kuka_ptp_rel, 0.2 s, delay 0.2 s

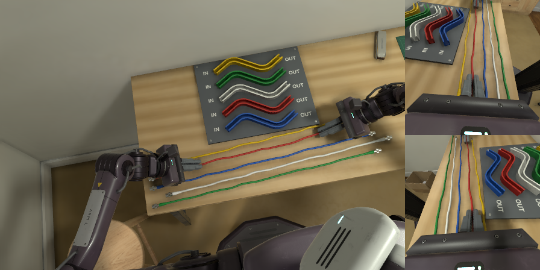R joints 53 68 -75 99 -53 28 -154, 425 -183 27, -5 74 -67, 100 7 -1, 4. L joints 6 68 -23 107 -62 19 -157, 392 209 26, 5 -74 -67, -100 -7 0, 4. Torso joints 676. Base. Camera 110 169 1112, 32 1 -95, -16 -98 -6

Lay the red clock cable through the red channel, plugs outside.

R: PTP_REL {A1 2.54, A2 1.07, A3 1.64, A4 3.70, A5 -3.14, A6 -2.52, A7 3.94}
R: GRIP(0.0)
L: PTP_REL {A1 5.81, A2 -0.55, A3 -0.60, A4 2.06, A5 -5.05, A6 -2.52, A7 3.63}
L: GRIP(0.0)
